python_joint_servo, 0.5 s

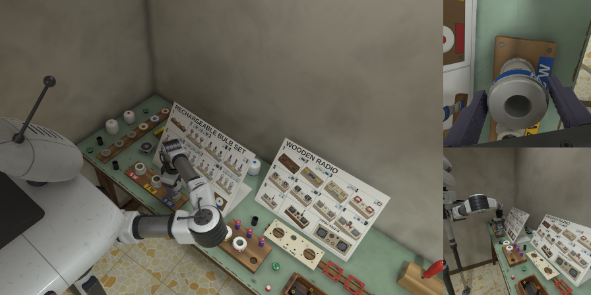R joints 68 109 -90 134 -76 77 135, 581 4 82, 0 0 -100, -94 -34 0, 67. Torso joints 632. Base. Camera 35 -566 1199, 56 37 -74, 62 -78 7
arm.servo_j([1.180, 1.895, -1.569, 2.344, -1.330, 1.350, 2.363])
arm.gripper.move(0.067)
torso.move(0.632)
base.move(0.000, 0.000, 0.000)

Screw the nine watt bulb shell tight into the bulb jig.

arm.servo_j([1.180, 1.810, -1.532, 2.343, -1.364, 1.430, 1.564])
